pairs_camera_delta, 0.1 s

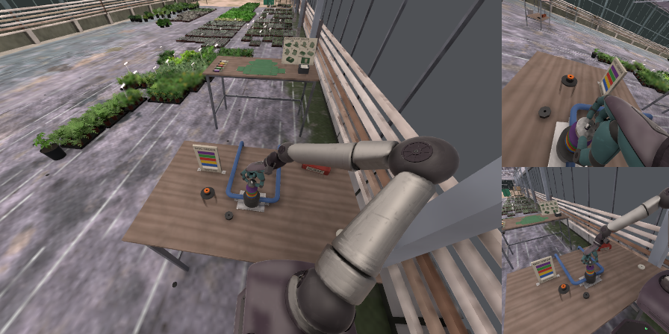R 3 79 760, -14 81 57, -87 -37 33, 21, tips 17 22 107, 17 71 108, 6 45 63, -10 41 57, -21 41 52. Base. Camera 778, 0 -66 -75

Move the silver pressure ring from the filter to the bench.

position x=+4 y=-27 z=-31 rotation rx=-0.1 ry=+0.3 rz=+0.4 grip=-15 thumb thumb_x=+0 thumb_y=+6 thumb_z=-2 index index_x=+0 index_y=-5 index_z=-2 middle middle_x=+0 middle_y=+0 middle_z=+0 ring ring_x=+0 ring_y=+2 ring_z=-1 little little_x=+0 little_y=+1 little_z=-1 | base forward=+0 left=+0 turn_left=+0.0
